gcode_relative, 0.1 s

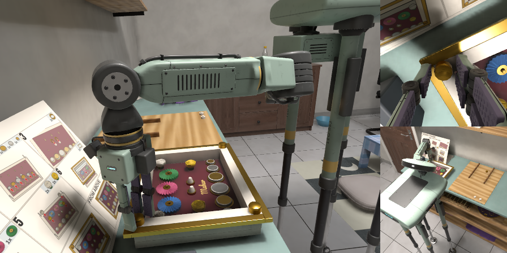R 703 444 75, 0 0 -100, -45 -89 0, 33. Base. Camera 621 828 383, -7 -93 -35, -99 9 -5

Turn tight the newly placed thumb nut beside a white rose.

G91 G1 X0.0 Y0.0 Z0.0 A0.0 B0.0 C0.2 S0.0
